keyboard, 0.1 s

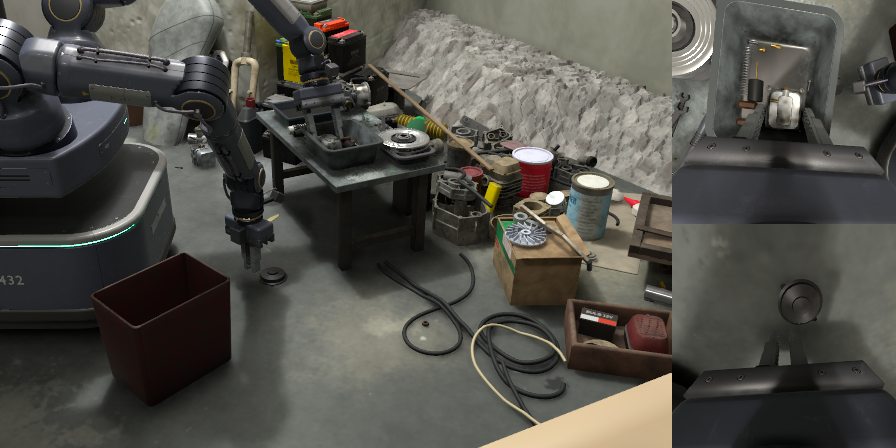R -197 880 1402, 0 100 0, 77 0 -64, 13. L -25 647 1600, 20 90 -39, -89 0 -46, 55. Camera 922, 0 48 88, 100 1 0

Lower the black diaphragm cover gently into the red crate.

R> d12 r4 w3 z33 L> x4
